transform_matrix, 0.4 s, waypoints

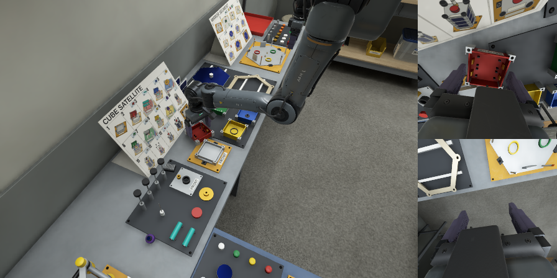R 170 -440 215, 0 0 -100, 0 -100 0, 94. L 410 194 45, -5 0 -100, -45 -90 2, 94. Base. Camera 48 858 862, 28 -59 -76, -90 -43 0
right matrix: 1.000 0.001 0.001 0.170 0.001 -1.000 0.001 -0.440 0.001 -0.001 -1.000 0.215; gripper: 0.094
left matrix: 0.894 -0.445 -0.046 0.410 -0.445 -0.895 0.002 0.194 -0.042 0.019 -0.999 0.045; gripper: 0.094
base: 0.000 0.000 0.000

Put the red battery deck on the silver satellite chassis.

left matrix: 0.894 -0.445 -0.045 0.409 -0.445 -0.895 0.001 0.194 -0.041 0.019 -0.999 0.022
